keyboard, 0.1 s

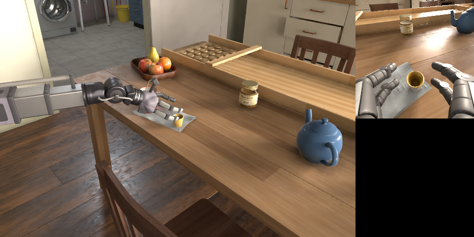R -15 583 1034, 83 47 31, 35 -1 -93, 66, tips 18 -42 147, 18 41 146, -18 41 147, -18 -41 147. Camera 1423, 0 52 86, 100 0 0

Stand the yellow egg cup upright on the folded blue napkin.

> a21 s7 z31 thumb 0 -6 0 index 0 6 0 middle 0 6 0 ring 0 -6 0
